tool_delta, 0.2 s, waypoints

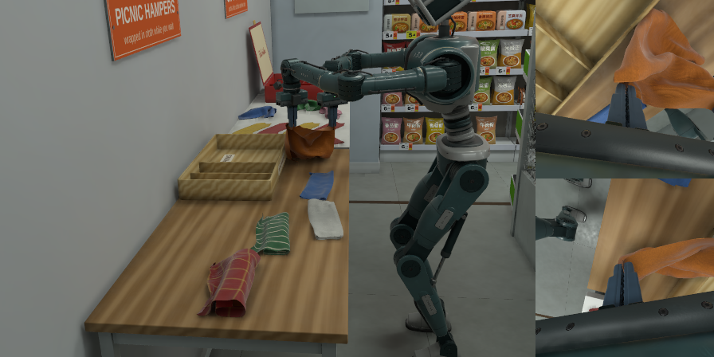R 227 547 2136, 0 100 -1, -92 0 -40, 2. L 71 525 2072, 0 100 0, 91 0 41, 2. Base. Camera 706, -1 34 94, 100 4 0

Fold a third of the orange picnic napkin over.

R487483477500500484499 L488516484500500484498 B500500500
